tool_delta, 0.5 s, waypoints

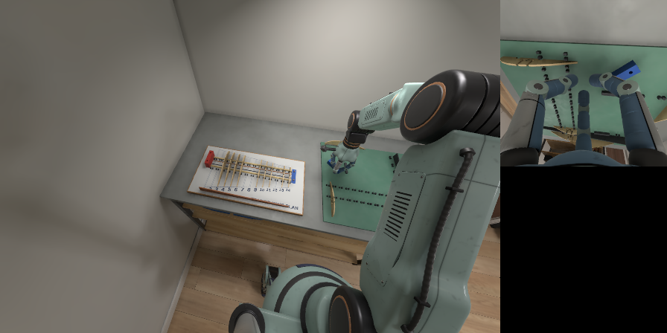R 397 644 405, 5 99 -13, 65 6 75, 20, tips 0 -18 147, 16 9 146, -15 9 146. Base. Camera 737, 0 84 54, 100 0 0

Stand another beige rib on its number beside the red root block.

R387590509486487423501t500500500i500500501m500500500 B500500500
